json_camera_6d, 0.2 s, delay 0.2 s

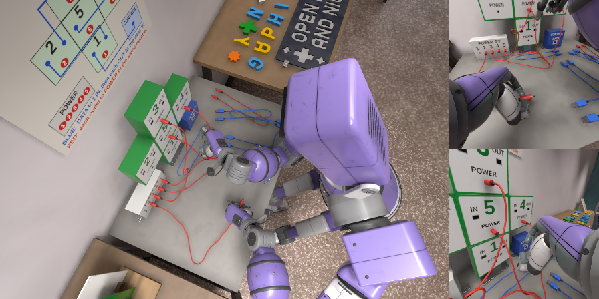R -89 -21 981, -58 10 81, -9 -99 6, 12, tips 17 28 106, 18 66 108, 6 44 74, -10 40 66. L 61 211 1032, 22 -11 97, 93 31 -18, 2, tips 18 -34 106, 18 -57 108, 6 -45 64, -10 -41 57. Base. Camera 1094, -1 -36 -93
{"right": {"position": [-0.089, -0.021, 0.981], "rotation": [-0.813, 0.036, -0.582, -0.088, -0.994, 0.063], "gripper": 0.012, "thumb": [0.017, 0.028, 0.106], "index": [0.018, 0.066, 0.108], "middle": [0.006, 0.044, 0.074], "ring": [-0.010, 0.040, 0.066]}, "left": {"position": [0.061, 0.211, 1.032], "rotation": [0.279, -0.946, -0.167, 0.934, 0.308, -0.179], "gripper": 0.002, "thumb": [0.018, -0.034, 0.106], "index": [0.018, -0.057, 0.108], "middle": [0.006, -0.045, 0.064], "ring": [-0.010, -0.041, 0.057]}, "base": [0.000, 0.000, 0.000]}

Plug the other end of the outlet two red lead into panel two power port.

{"right": {"position": [-0.092, -0.028, 0.980], "rotation": [-0.806, 0.013, -0.591, -0.064, -0.996, 0.065], "gripper": 0.012, "thumb": [0.017, 0.028, 0.106], "index": [0.017, 0.067, 0.108], "middle": [0.006, 0.044, 0.074], "ring": [-0.010, 0.040, 0.065]}, "left": {"position": [0.019, 0.193, 0.983], "rotation": [-0.161, -0.961, -0.223, 0.976, -0.121, -0.183], "gripper": 0.000, "thumb": [0.018, -0.039, 0.104], "index": [0.020, -0.050, 0.104], "middle": [0.006, -0.045, 0.063], "ring": [-0.010, -0.042, 0.056]}, "base": [0.000, 0.000, 0.000]}
